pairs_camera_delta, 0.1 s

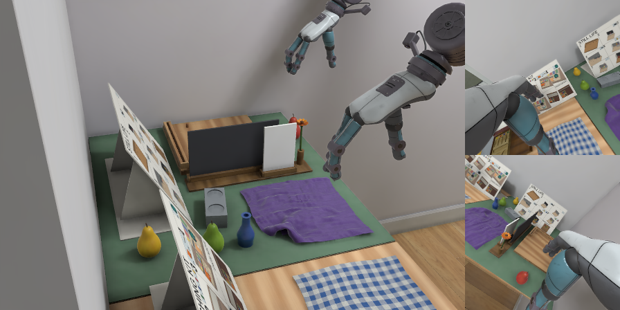R 254 -283 1557, -1 86 51, -94 18 -31, 119, tips 21 -14 152, 30 130 154, 6 130 155. L 243 7 891, -1 86 51, 93 -18 31, 119, tips 21 14 152, 30 -130 154, 6 -130 154. Base. Camera 807, 1 -86 -51

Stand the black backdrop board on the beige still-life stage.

R: position x=-2 y=+1 z=-1 rotation rx=+0.0 ry=-0.4 rz=-0.3 | L: position x=+0 y=-1 z=+0 rotation rx=+0.0 ry=+0.0 rz=+0.1 | base forward=+1 left=+1 turn_left=-0.1
